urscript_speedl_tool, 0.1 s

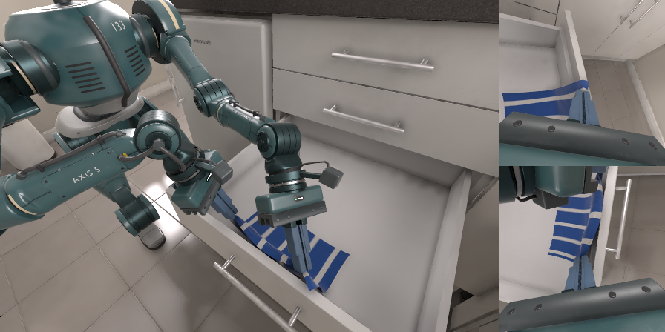R -70 373 273, 39 92 -3, -32 10 -94, 2. L 58 375 164, 12 68 -72, -86 -30 -42, 2. Camera 976, -5 67 74, 100 8 0

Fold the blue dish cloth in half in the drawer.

speedl(in_tool([-0.026, -0.048, 0.134, -0.18, -0.06, -0.07]), a=5) # right
rq_move(255) # right
speedl(in_tool([-0.087, -0.099, 0.056, -0.02, -0.03, -0.02]), a=5) # left
rq_move(253) # left
